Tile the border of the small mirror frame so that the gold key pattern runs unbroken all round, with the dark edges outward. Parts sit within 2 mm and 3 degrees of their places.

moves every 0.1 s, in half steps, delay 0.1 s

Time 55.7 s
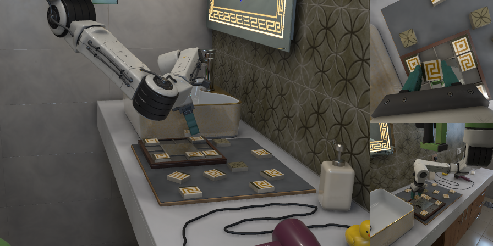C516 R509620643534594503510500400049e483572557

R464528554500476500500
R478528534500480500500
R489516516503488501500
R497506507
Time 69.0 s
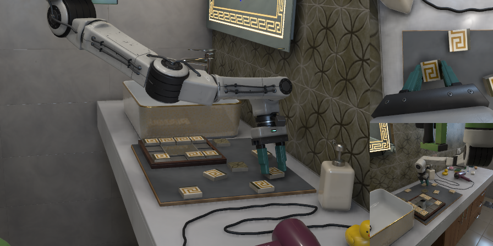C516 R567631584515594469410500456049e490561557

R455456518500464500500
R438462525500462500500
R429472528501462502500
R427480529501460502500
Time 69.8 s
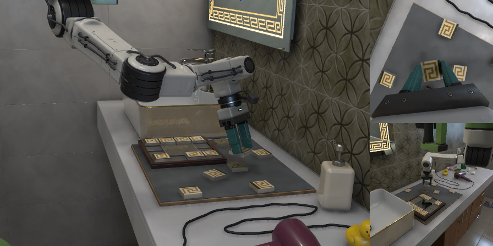C516 R543618594529594480444500417049e475557540

R422498533501460502500
R423500532501462502500
R422502530500462500500
R422504530500460500500
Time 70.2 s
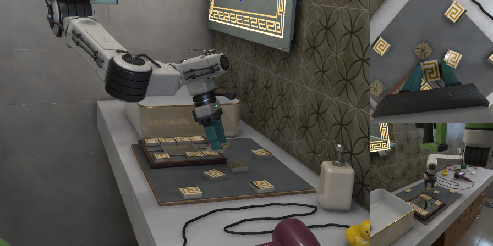C516 R527618600533594490469500405049e468556534

R423508532500460500500
R423512532499462503500
R429518528499462503500
R438522525501462502500
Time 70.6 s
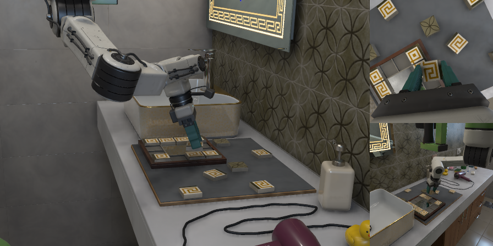C516 R510620607535594499498500400049e462555530

R455526518500464500500
R474526511500472500500
R487516505500484500500
hold
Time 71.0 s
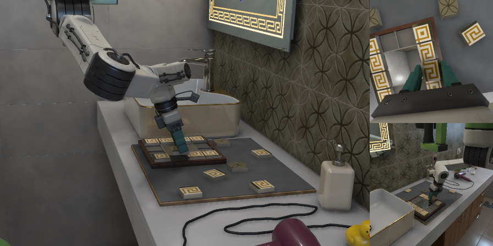C516 R500625611534594507523499403049e458554528

hold
hold
R502508499
R502518499502498499500
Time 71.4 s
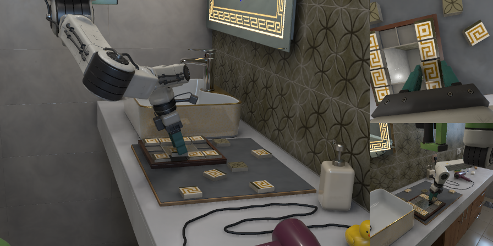C516 R500626611533594508525499403049e458554528

R500522500
R500518500
R500510500
hold
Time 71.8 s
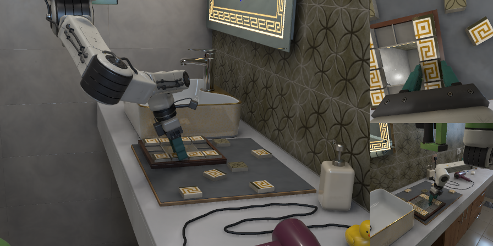C516 R500630611534594509526500404049e457556528

hold
R500500500501500502521
hold
hold
hold
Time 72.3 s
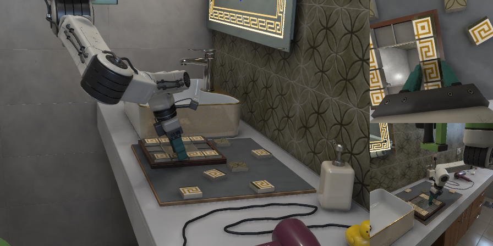C516 R500630611533594509526500404049e457556528

hold
hold
hold
hold
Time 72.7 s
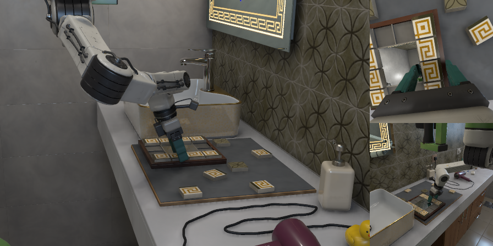C516 R500630611533594509526500404070e457556528

R500492500
R500480500
R501468490
R503458470
R507460442
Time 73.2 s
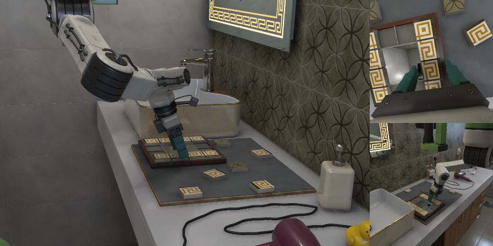C516 R500626610533594509526500404070e457553527

R512470418499498503500
R516480402
R516488398
R515496396
